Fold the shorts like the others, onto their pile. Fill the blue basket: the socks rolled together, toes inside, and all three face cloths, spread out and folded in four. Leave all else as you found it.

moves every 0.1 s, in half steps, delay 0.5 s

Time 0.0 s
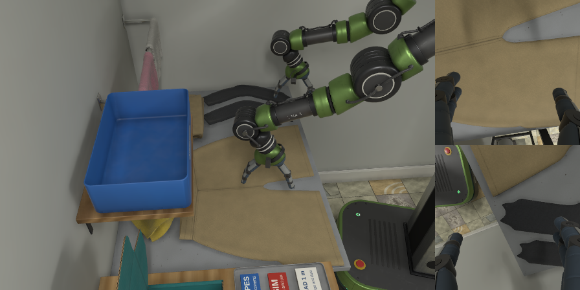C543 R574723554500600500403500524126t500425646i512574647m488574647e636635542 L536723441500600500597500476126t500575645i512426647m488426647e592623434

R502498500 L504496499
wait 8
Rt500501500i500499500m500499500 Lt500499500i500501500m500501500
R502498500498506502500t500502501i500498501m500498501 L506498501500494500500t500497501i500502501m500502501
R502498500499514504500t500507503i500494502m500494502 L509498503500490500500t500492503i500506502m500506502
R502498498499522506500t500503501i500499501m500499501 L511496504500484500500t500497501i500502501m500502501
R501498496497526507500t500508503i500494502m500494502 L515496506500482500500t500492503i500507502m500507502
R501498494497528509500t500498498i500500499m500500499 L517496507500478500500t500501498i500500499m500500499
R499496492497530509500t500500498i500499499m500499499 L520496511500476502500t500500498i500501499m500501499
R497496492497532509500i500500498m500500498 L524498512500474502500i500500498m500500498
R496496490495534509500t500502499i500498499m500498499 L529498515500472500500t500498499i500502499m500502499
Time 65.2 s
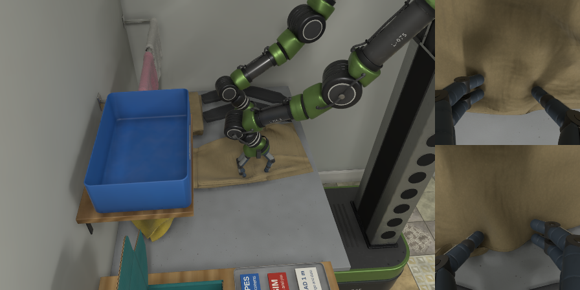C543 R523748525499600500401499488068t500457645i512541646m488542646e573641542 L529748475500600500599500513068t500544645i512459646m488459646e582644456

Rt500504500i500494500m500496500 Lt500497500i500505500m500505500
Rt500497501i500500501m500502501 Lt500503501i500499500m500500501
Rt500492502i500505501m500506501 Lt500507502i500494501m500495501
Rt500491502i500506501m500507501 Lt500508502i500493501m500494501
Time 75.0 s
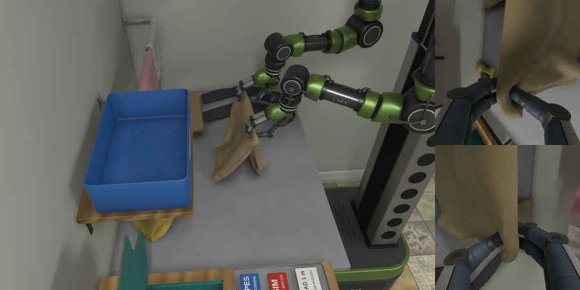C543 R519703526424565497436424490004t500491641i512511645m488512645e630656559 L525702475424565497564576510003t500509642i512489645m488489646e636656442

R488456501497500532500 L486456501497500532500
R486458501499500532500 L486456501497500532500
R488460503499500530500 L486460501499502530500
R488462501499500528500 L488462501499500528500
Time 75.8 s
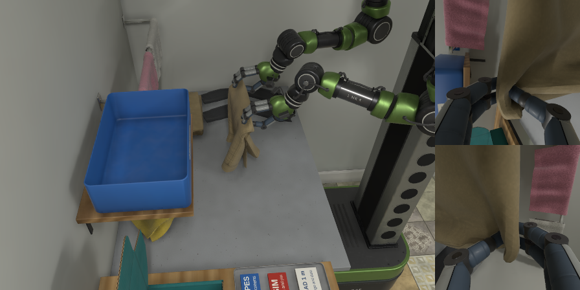C543 R515688526407536496464407491003t500492641i512512645m488513645e638655563 L520688475407536496536593509003t500508641i512489645m488489646e643655438

L500492500499500514500
R502496500
hold
hold
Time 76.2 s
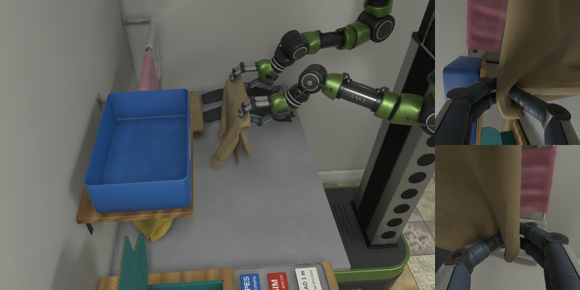C543 R513684526403523496477403492003t500492641i512512645m488513645e641655564 L518683475403523496523597508003t500508641i512489645m488489646e645655436

hold
hold
hold
hold
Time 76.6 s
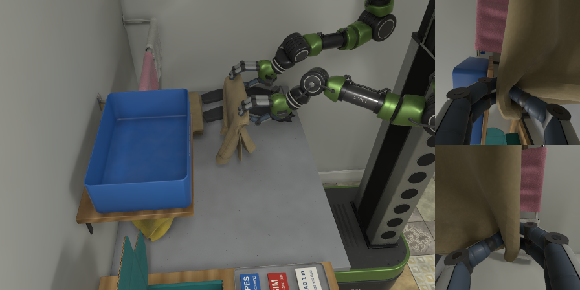C543 R512683526402518496483402492003t500492641i512512645m488513645e642654565 L518682476402517496517598508003t500508641i512489645m488489646e646655436

B501498500
B503488500
B507473499
L499498506 B510461499
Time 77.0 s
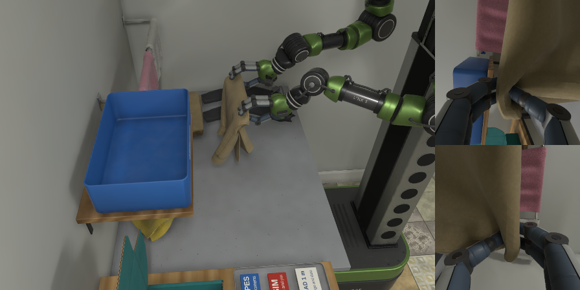C543 R512683526402518496483402492003t500492641i512512645m488513645e642654565 L518682476402517496517598508003t500508641i512489645m488489646e646655436

B511458499
B509465499
R500498500 B505480499
R505494487502500502500
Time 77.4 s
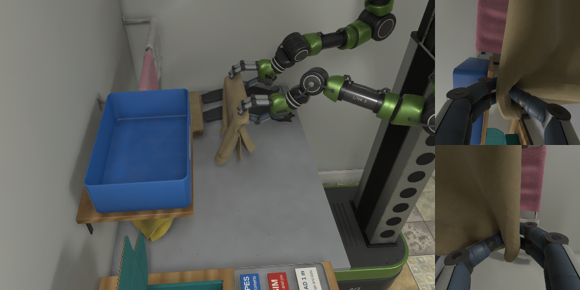C543 R511682529402518496483402492003t500492641i512512645m488513645e640654570 L517682479402517496517598509003t500508641i512489645m488489646e644655441

hold
hold
R502498500
hold
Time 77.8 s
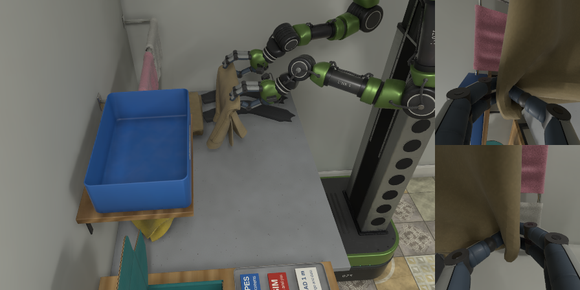C543 R506683549402518496482402494003t500492641i512512645m488513645e636654584 L511682498402518496517598507003t500508641i512489645m488489646e639655455

hold
hold
hold
hold
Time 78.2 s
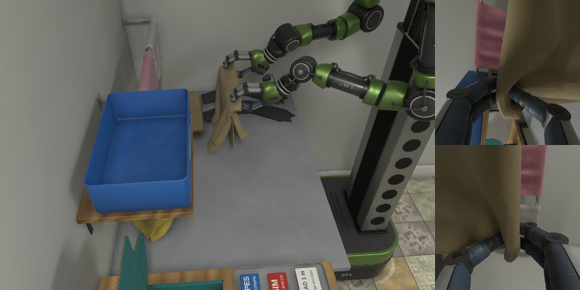C543 R507682543402517496483402492003t500492641i512512646m488513645e636654583 L513682492402517496517598508003t500508641i512489645m488489646e640655454

hold
hold
hold
hold
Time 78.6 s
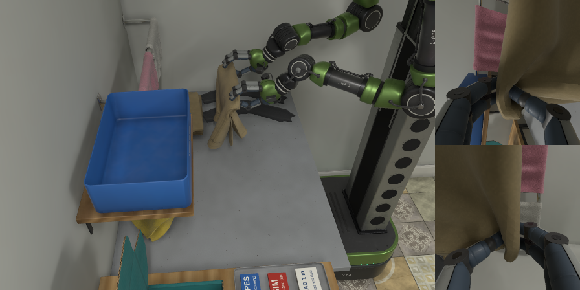C543 R506683546402518496483402493003t500492641i512512646m488513645e636654583 L512682495402517496517598507003t500508641i512489645m488489646e640655455

hold
R500498504500500502500 L500498504500500502500
R497498506500500504500 L497498506500500504500
R490498515501500506500 L490498515501500506500
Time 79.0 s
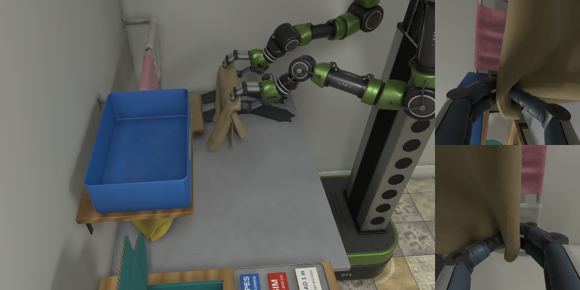C543 R507683545402517496483402492003t500492641i512512646m488513645e636654583 L512682494402517496517598508003t500508641i512489645m488489646e640655454

R482498522501500506500 L482498522499500506500
R475496533499500506500 L475498531499500506500
R470496539499500508500 L470496539499500508500
R463496546499500508500 L465496546501500508500
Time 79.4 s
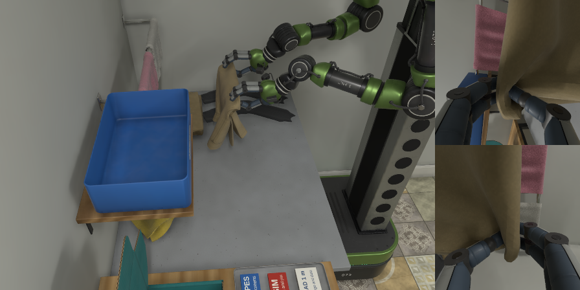C543 R506683546402517496483402492003t500492641i512512646m488513645e636654583 L512682495402517496516598508003t500508641i512489645m488489646e639655454

R459496551499500510500 L459496551501500508500
R454496555501500510500 L456496555499500508500
R452496559501500510500 L452496559499500510500
R449496564499500510500 L449496564499500510500
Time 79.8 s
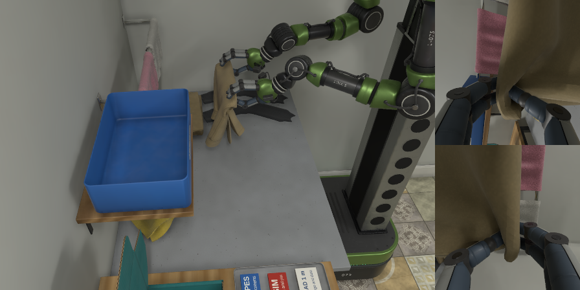C543 R503682550401514496487401493003t500492641i512512646m488513645e636655581 L508682499401513496513599507003t500508641i512489645m488489646e635656456

R449496566499500510500 L447496566499502510500
R447494566499502510500 L447494566501502510500
R447494566499502510500 L447494566501500510500
R447494564499502510500 L449494564501500510500
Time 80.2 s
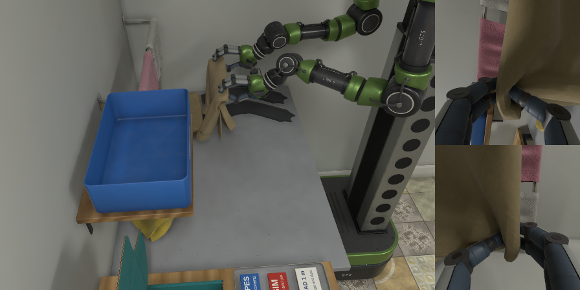C543 R495682559400508496492401492003t500492641i512512646m488513645e634655578 L500682508400509495508599507002t500508641i512489645m488489646e626657461

R449494564501500510500 L450496562499500510500
R450494560501500510500 L452496559499500508500
R454494557501500508500 L454496557499500508500
R457496553499500508500 L457494553499500508500
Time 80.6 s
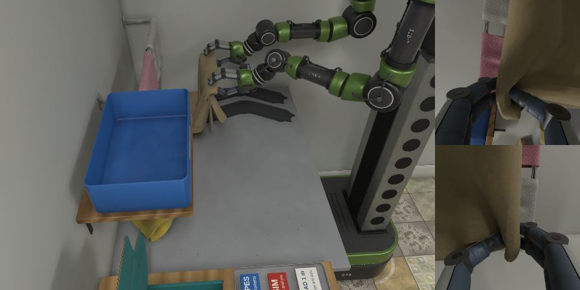C543 R486681569400503496497400493003t500492641i512512646m488513645e628656575 L491681519400503496503600507002t500508641i512489645m488488646e616656468

R463496546499500508500 L463496546499502508500
R468496540499500508500 L468496540501502508500
R473496533501502508500 L475496531501502508500
R480496524 L482496524501500506500
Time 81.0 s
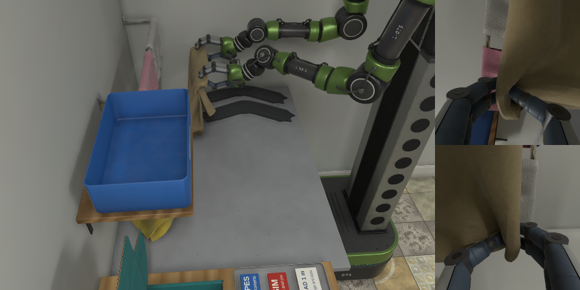C543 R478681579400498496502400493003t500492641i512512646m488513645e620657574 L483681529400498495498600507002t500508641i512489645m488488646e606655476

R488496515501502506500m500484493 L488496515
L495498509500500504500i500516493
R498496502 L498498502
hold
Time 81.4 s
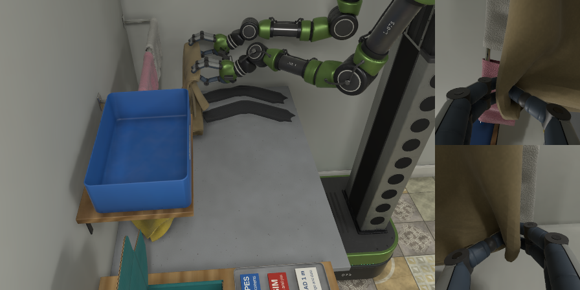C543 R471681586400494496507400494003t500492641i512512646m488513645e614657575 L477680536400494496493600507002t500508641i512489645m488488646e600652483

hold
L502496498500500500500
hold
hold
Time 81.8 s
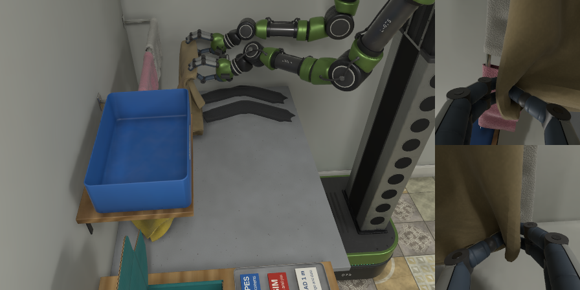C543 R470680588400491496509401494003t500492641i512512646m488513646e612657575 L475680538400491496491599507002t500508641i512489645m488488646e597651485

R502498500500498500500
hold
hold
hold
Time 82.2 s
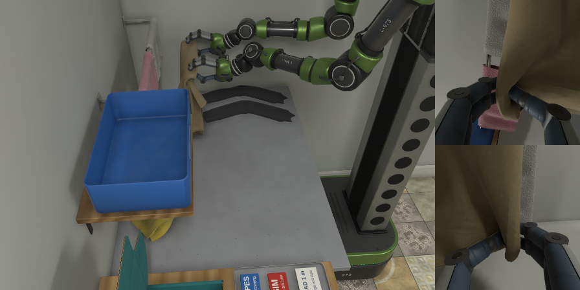C543 R470680589400491497509401493003t500492641i512512646m488513646e612657575 L475680538400491496491599506002t500508641i512489645m488488646e597651485

R504496498
hold
hold
hold
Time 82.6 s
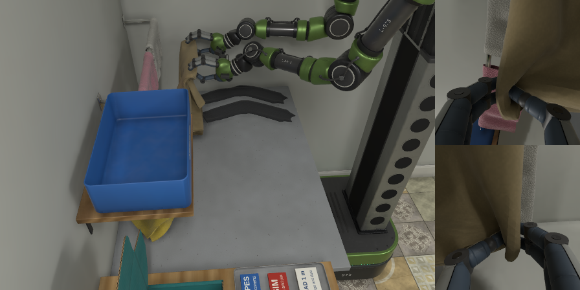C543 R469680589400491496509401494003t500492641i512512646m488513646e611657575 L475680538400491496491599506002t500508641i512489645m488488646e597651485

hold
R502496496 L504498496
hold
hold
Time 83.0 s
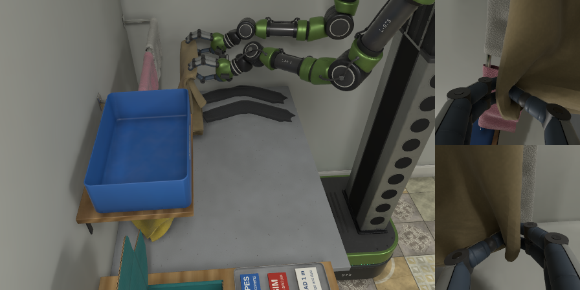C543 R470680589400491496509401494003t500492641i512512646m488513646e612657575 L475680538400491496491599506002t500508641i512489645m488488646e597651485

hold
hold
hold
R504496498 L504496498
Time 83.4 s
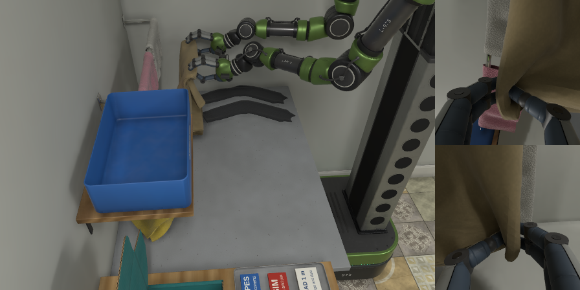C543 R470680588400492496509401494003t500492641i512512646m488513646e612657575 L475680538400491496491599506002t500508641i512489645m488488646e597651485

hold
Re500510500 Le500510500
Re500516500 Le500518498
Re500524500 Le502524498
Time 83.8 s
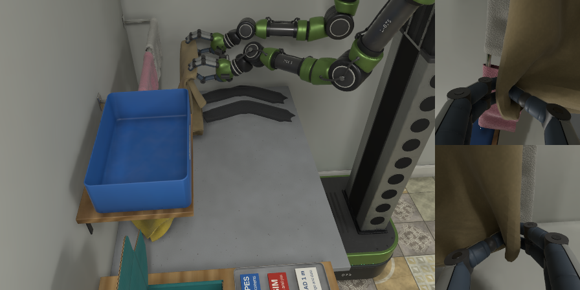C543 R470680588400491496509401494003t500492641i512512646m488513646e612657575 L475680538400491496491599506002t500508641i512489645m488488646e598651485

Re500526500 Le502526498
Re500528500 L502496498e500528498
Re500532500 Le500532498
Re498534500 Le500536498
